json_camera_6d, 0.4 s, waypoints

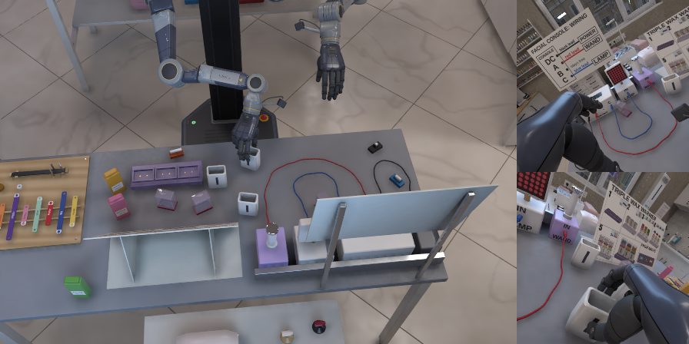R -30 -66 1784, 3 80 60, -41 56 -72, 49, tips 15 14 125, 24 78 125, 6 77 125, -10 40 66, -21 39 59. L 208 -277 1683, -10 79 61, -12 -61 78, 96, tips 15 12 123, 21 -106 124, 4 -106 125, -13 -107 122, -28 -104 102. Base. Camera 1520, -1 -56 -83
{"right": {"position": [-0.030, -0.066, 1.784], "rotation": [0.911, 0.226, -0.345, -0.412, 0.560, -0.719], "gripper": 0.049, "thumb": [0.015, 0.014, 0.125], "index": [0.024, 0.078, 0.125], "middle": [0.006, 0.077, 0.125], "ring": [-0.010, 0.040, 0.066], "little": [-0.021, 0.039, 0.059]}, "left": {"position": [0.208, -0.277, 1.683], "rotation": [-0.987, -0.004, -0.160, -0.124, -0.614, 0.779], "gripper": 0.096, "thumb": [0.015, 0.012, 0.123], "index": [0.021, -0.106, 0.124], "middle": [0.004, -0.106, 0.125], "ring": [-0.013, -0.107, 0.122], "little": [-0.028, -0.104, 0.102]}, "base": [0.000, 0.000, 0.000]}

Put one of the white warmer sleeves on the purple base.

{"right": {"position": [-0.029, -0.062, 1.790], "rotation": [0.911, 0.224, -0.347, -0.411, 0.559, -0.720], "gripper": 0.039, "thumb": [0.015, 0.014, 0.125], "index": [0.024, 0.069, 0.125], "middle": [0.006, 0.068, 0.125], "ring": [-0.010, 0.040, 0.067], "little": [-0.021, 0.039, 0.059]}, "left": {"position": [0.208, -0.277, 1.683], "rotation": [-0.987, -0.005, -0.160, -0.124, -0.614, 0.779], "gripper": 0.096, "thumb": [0.015, 0.012, 0.123], "index": [0.021, -0.106, 0.124], "middle": [0.004, -0.106, 0.125], "ring": [-0.013, -0.107, 0.122], "little": [-0.028, -0.104, 0.102]}, "base": [0.000, 0.000, 0.000]}
